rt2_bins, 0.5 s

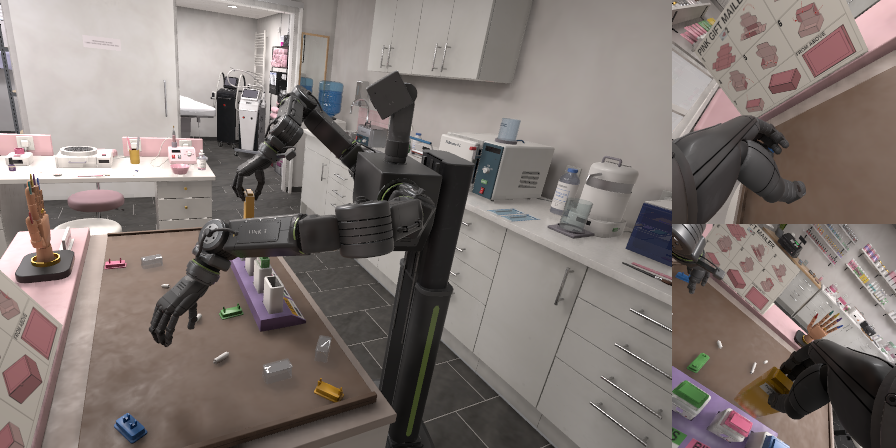R 454 13 1121, 0 0 -100, 98 19 0, 18, tips 13 24 104, 18 55 105, 3 55 105, -11 53 102, -23 52 92. L 585 363 949, -1 -1 -100, -81 -59 1, 47, tips 13 -10 104, 18 -69 106, 3 -69 105, -11 -69 102, -23 -71 92. Base. Camera 444 1053 1452, -21 -91 -35, -98 18 10

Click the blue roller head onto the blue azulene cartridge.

0 102 195 125 127 128 138 245 128 128 128 128 128 128 128 128 128 128 128 128 128 128 128 160 209 98 129 128 151 108 128 128 128 128 128 128 128 128 128 128 128 128 128 128 128 128 128 128
